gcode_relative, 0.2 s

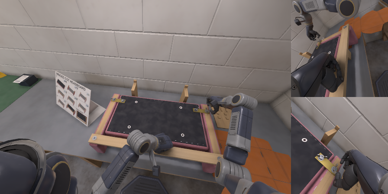R 585 -334 189, 0 0 -100, 99 17 0, 17, tips 17 25 107, 17 70 108, 6 43 74, -10 40 66, -22 39 59. L 293 -54 159, 1 -3 -100, -49 87 -4, 0, tips 18 -40 103, 20 -53 104, 6 -44 72, -10 -41 65, -21 -40 58. Base. Camera 109 11 769, 66 10 -74, 16 -99 0

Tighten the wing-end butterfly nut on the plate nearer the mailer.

T1 G91 G1 X0.0 Y0.0 Z0.0 A0.0 B0.0 C0.0 S17.1
